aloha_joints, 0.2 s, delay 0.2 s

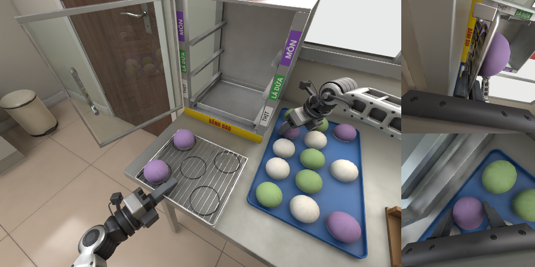R joints 62 50 -72 75 -106 62 0, 569 -315 36, 31 13 -94, 40 -92 0, 62. L joints -26 -3 3 107 98 -51 -13, 359 78 29, 69 -72 1, -1 0 100, 5. Torso joints 398. Base. Head 0 47. Camera 120 0 491, 68 0 -73, 0 -100 0
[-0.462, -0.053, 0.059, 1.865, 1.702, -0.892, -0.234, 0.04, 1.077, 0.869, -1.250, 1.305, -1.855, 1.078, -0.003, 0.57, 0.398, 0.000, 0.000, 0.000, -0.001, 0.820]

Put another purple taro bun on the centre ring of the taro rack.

[-0.462, -0.057, 0.062, 1.860, 1.716, -0.899, -0.250, 0.00, 1.132, 0.992, -1.225, 1.608, -1.883, 1.211, 0.225, 0.56, 0.398, 0.000, 0.000, 0.000, -0.004, 0.819]
